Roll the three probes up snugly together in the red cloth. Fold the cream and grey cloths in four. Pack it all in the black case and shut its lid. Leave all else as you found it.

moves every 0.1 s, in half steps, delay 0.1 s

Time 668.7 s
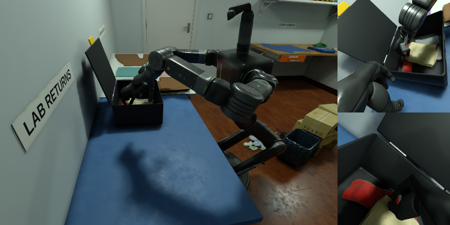C532 R447627472497600499402497482000t516540623i516555624m507545563r490543556l478542551e507572549 L477589425500600500577500436029t515483624i515424625m506456574r490460566l479461560e558559367

R502508504
R502508504500500496500
hold
Rt501512496
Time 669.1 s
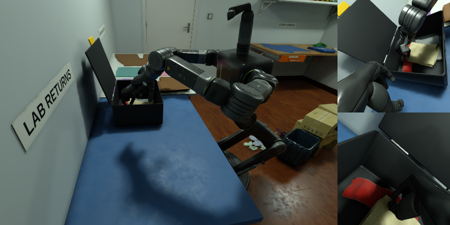C532 R447629472499600500402499482000t516540623i516555624m507545563r490543556l478542551e506572549 L477589425500600500577500436029t515483624i515424625m506456574r490460566l479461560e558559367

Rt500508497i501492497m499500502r500499502l500499501
Rt499498500i500501500m499500504r500498505l501499503
Rt499491501i499508501m500498508r500496507l501498507
Rt499490502i499509502m500499509r500498507l500499504
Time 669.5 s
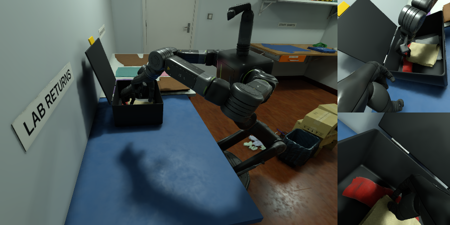C532 R447629472500600500402500482000t516539623i516556624m506544566r490542559l478541553e506573548 L477589425500600500577500436029t515483624i515424625m506456574r490460566l479461560e558559367

Rm500500506
Rt500495501m500500502r500501503l500500502
Rt500496500i499503500m500500501r500500502
Rm500500501
